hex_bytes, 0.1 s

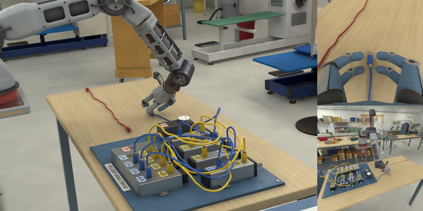R -71 638 1903, -49 68 54, 74 0 68, 26, tips 18 -21 130, 18 21 131, -18 21 130, -18 -22 130. Base. Camera 661, -2 31 95, 100 7 0

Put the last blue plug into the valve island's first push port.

7DB7FD823800800800D888008008008007EA8008007E9800800818800800800800
